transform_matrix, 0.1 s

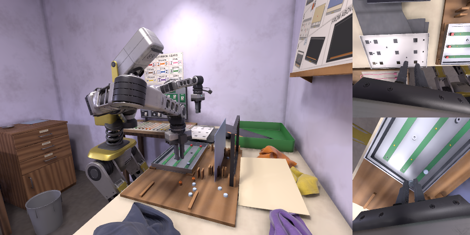R 350 -112 76, 1 3 -100, 69 72 3, 14. L 358 360 203, -1 0 -100, -36 -93 0, 18. Base. Camera 550 -805 401, -28 94 -20, 96 28 -4
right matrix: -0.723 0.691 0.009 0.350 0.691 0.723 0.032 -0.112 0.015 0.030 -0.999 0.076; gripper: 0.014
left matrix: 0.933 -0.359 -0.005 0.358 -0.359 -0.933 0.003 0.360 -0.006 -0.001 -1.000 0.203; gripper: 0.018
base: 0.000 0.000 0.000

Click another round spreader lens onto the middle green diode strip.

right matrix: -0.653 0.757 -0.001 0.330 0.757 0.653 0.011 -0.078 0.009 0.006 -1.000 0.068; gripper: 0.000
left matrix: 0.933 -0.359 -0.005 0.359 -0.359 -0.934 0.002 0.360 -0.005 0.000 -1.000 0.203
